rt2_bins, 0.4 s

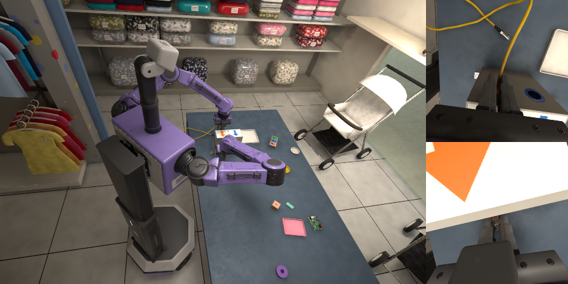R 424 -125 50, 28 31 -91, 73 -68 0, 13. L 497 -42 143, 5 5 -100, 77 -64 0, 10. Base. Camera -318 -553 1050, 57 38 -73, 64 -76 10

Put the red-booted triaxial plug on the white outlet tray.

0 127 126 128 127 128 131 254 128 129 129 128 128 128 163 128 128 128
